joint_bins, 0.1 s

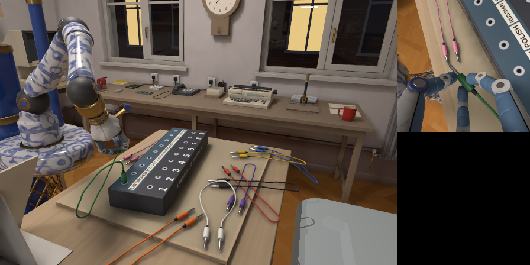R joints -22 38 -51 100 51 86 -2, 482 7 113, -13 51 -85, 68 -58 -45, 16, tips 0 -20 147, 13 6 147, -12 6 146. Torso joints 507. Base. Camera 1095 -556 478, -45 82 -36, 87 49 1

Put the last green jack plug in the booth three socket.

117 117 123 135 132 106 111 1 128 128 128 128 128 128 128 128 128 128 128 128 128
